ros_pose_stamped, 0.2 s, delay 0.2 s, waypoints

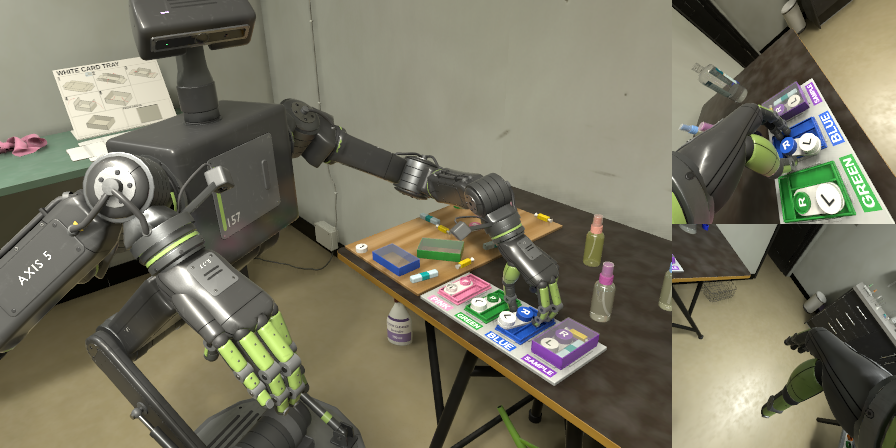R 380 -328 249, 0 0 -100, 100 0 0, 96, tips 15 -12 123, 21 106 124, 4 106 125, -13 107 122, -28 104 102. L 545 191 32, -1 0 -100, -95 30 1, 35, tips 15 -22 125, 24 -72 125, 6 -71 125, -10 -40 65, -21 -40 58. Base. Camera 709 -628 620, -51 74 -44, 84 53 -8
right_pose: {position: {x: 0.3804, y: -0.3278, z: 0.2486}, orientation: {x: -0.707, y: -0.707, z: 0.000, w: 0.001}}
right_gripper: {position: 0.0960}
right_thumb: {thumb_x: 0.0149, thumb_y: -0.0120, thumb_z: 0.1231}
right_index: {index_x: 0.0211, index_y: 0.1056, index_z: 0.1242}
right_middle: {middle_x: 0.0039, middle_y: 0.1063, middle_z: 0.1253}
right_ring: {ring_x: -0.0126, ring_y: 0.1067, ring_z: 0.1216}
right_little: {little_x: -0.0282, little_y: 0.1043, little_z: 0.1022}
left_pose: {position: {x: 0.5448, y: 0.1907, z: 0.0322}, orientation: {x: 0.592, y: -0.806, z: -0.002, w: 0.003}}
left_gripper: {position: 0.0346}
left_thumb: {thumb_x: 0.0151, thumb_y: -0.0222, thumb_z: 0.1246}
left_index: {index_x: 0.0236, index_y: -0.0724, index_z: 0.1254}
left_middle: {middle_x: 0.0062, middle_y: -0.0713, middle_z: 0.1247}
left_ring: {ring_x: -0.0100, ring_y: -0.0404, ring_z: 0.0650}
left_little: {little_x: -0.0214, little_y: -0.0395, little_z: 0.0583}
base: {forward: 0.0000, left: 0.0000, turn_left: 0.000}

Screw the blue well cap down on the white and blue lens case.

right_pose: {position: {x: 0.3810, y: -0.3286, z: 0.2482}, orientation: {x: -0.707, y: -0.707, z: 0.000, w: 0.001}}
left_pose: {position: {x: 0.5445, y: 0.1904, z: 0.0322}, orientation: {x: 0.744, y: -0.668, z: -0.001, w: -0.003}}
left_gripper: {position: 0.0339}
left_thumb: {thumb_x: 0.0152, thumb_y: -0.0224, thumb_z: 0.1246}
left_index: {index_x: 0.0236, index_y: -0.0715, index_z: 0.1255}
left_middle: {middle_x: 0.0062, middle_y: -0.0714, middle_z: 0.1247}
left_ring: {ring_x: -0.0099, ring_y: -0.0399, ring_z: 0.0654}
left_little: {little_x: -0.0209, little_y: -0.0396, little_z: 0.0587}
base: {forward: 0.0003, left: 0.0001, turn_left: 0.000}
